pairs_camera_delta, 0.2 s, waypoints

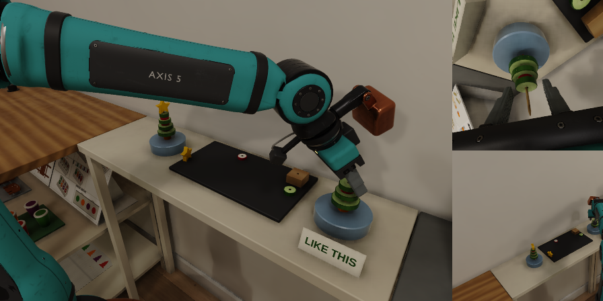R 234 55 553, 58 65 50, -21 -48 85, 50. Camera 429, -3 -87 -49

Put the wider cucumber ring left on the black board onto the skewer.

position x=-6 y=-1 z=-2 rotation rx=+0.1 ry=+0.0 rz=-0.1
